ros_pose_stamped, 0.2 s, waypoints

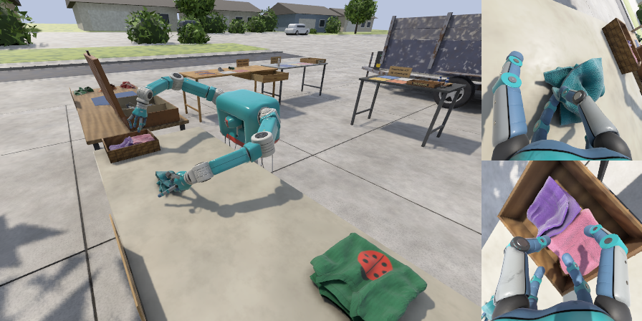R 654 -275 139, 41 0 -91, -91 1 -41, 27, tips 0 -31 123, 51 0 125, 0 10 123, -51 0 125. L 663 306 43, 41 -72 -56, 28 -48 83, 1, tips 0 4 125, 76 0 122, 0 -10 124, -82 0 119. Base. Camera 892 1174 640, -50 -72 -49, -82 58 -1
right_pose: {position: {x: 0.6545, y: -0.2751, z: 0.1389}, orientation: {x: -0.688, y: 0.695, z: -0.147, w: 0.150}}
right_gripper: {position: 0.0272}
right_thumb: {thumb_x: 0.0000, thumb_y: -0.0311, thumb_z: 0.1230}
right_index: {index_x: 0.0512, index_y: 0.0000, index_z: 0.1246}
right_middle: {middle_x: 0.0000, middle_y: 0.0095, middle_z: 0.1233}
right_ring: {ring_x: -0.0513, ring_y: 0.0000, ring_z: 0.1247}
left_pose: {position: {x: 0.6628, y: 0.3062, z: 0.0429}, orientation: {x: 0.852, y: 0.230, z: 0.119, w: 0.456}}
left_gripper: {position: 0.0010}
left_thumb: {thumb_x: 0.0000, thumb_y: 0.0039, thumb_z: 0.1247}
left_index: {index_x: 0.0755, index_y: 0.0000, index_z: 0.1220}
left_middle: {middle_x: 0.0000, middle_y: -0.0105, middle_z: 0.1245}
left_ring: {ring_x: -0.0820, ring_y: 0.0000, ring_z: 0.1194}
base: {forward: 0.0000, left: 0.0000, turn_left: 0.000}

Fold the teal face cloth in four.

right_pose: {position: {x: 0.6503, y: -0.2742, z: 0.1442}, orientation: {x: -0.688, y: 0.695, z: -0.147, w: 0.150}}
right_gripper: {position: 0.0450}
right_thumb: {thumb_x: 0.0000, thumb_y: -0.0289, thumb_z: 0.1230}
right_index: {index_x: 0.0935, index_y: 0.0000, index_z: 0.1105}
right_middle: {middle_x: 0.0000, middle_y: 0.0295, middle_z: 0.1231}
right_ring: {ring_x: -0.0935, ring_y: 0.0000, ring_z: 0.1106}
left_pose: {position: {x: 0.6618, y: 0.3051, z: 0.0501}, orientation: {x: 0.856, y: 0.228, z: 0.117, w: 0.450}}
left_gripper: {position: 0.0000}
left_thumb: {thumb_x: 0.0000, thumb_y: -0.0162, thumb_z: 0.1117}
left_index: {index_x: 0.0752, index_y: 0.0000, index_z: 0.1221}
left_middle: {middle_x: 0.0000, middle_y: 0.0165, middle_z: 0.1066}
left_ring: {ring_x: -0.0853, ring_y: 0.0000, ring_z: 0.1170}
base: {forward: -0.0002, left: 0.0000, turn_left: 0.000}
